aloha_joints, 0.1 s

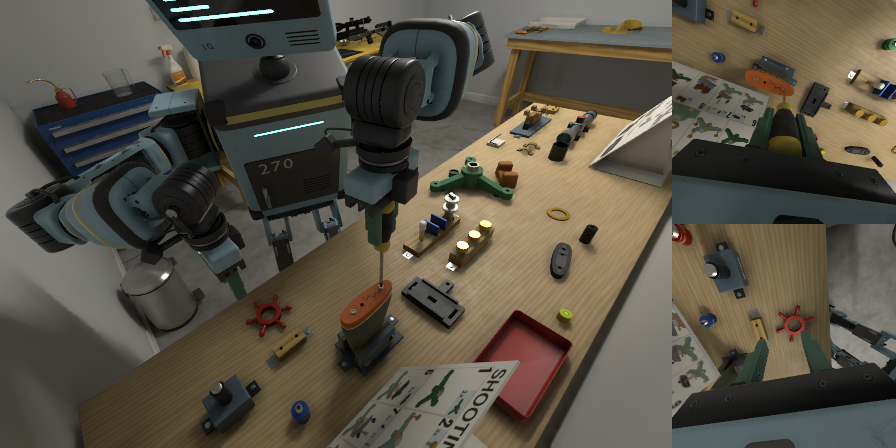R joints 109 43 -76 110 93 -102 133, 455 -190 182, -1 0 -100, -90 -43 1, 46. L joints 141 15 -106 72 -60 92 87, 541 75 298, 0 -1 -100, -55 84 -1, 29. Torso joints 449. Base. Camera 867 -66 619, -75 16 -65, 28 95 -9
[2.460, 0.258, -1.844, 1.260, -1.055, 1.601, 1.521, 0.26, 1.906, 0.743, -1.324, 1.923, 1.625, -1.789, 2.313, 0.42, 0.449, 0.000, 0.000, 0.000]

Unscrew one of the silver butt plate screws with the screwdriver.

[2.445, 0.247, -1.808, 1.233, -1.074, 1.633, 1.323, 0.00, 1.905, 0.744, -1.325, 1.922, 1.624, -1.788, 2.312, 0.42, 0.449, 0.000, 0.000, 0.000]
